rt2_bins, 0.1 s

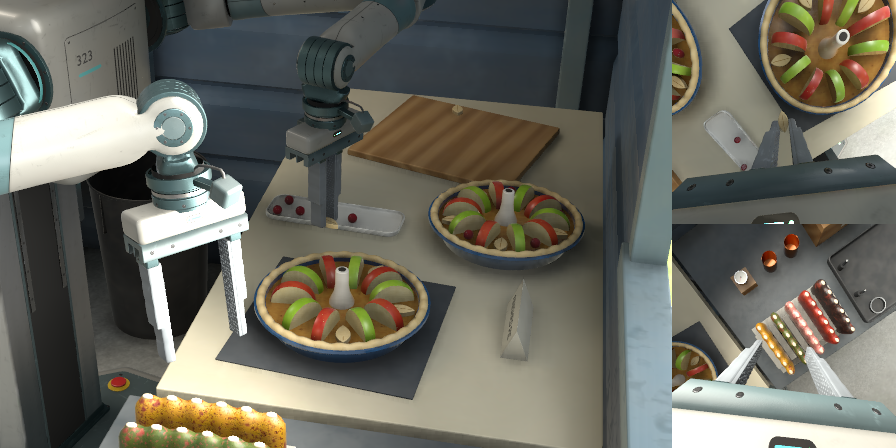R 577 -455 218, 15 -9 -99, -50 -87 0, 80. L 486 50 93, -1 1 -100, -27 -96 -1, 18. Base. Camera 1140 -1304 958, -37 78 -51, 90 43 1

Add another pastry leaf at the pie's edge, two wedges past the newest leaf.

0 128 128 128 128 128 128 95 128 114 128 127 128 120 222 128 128 128
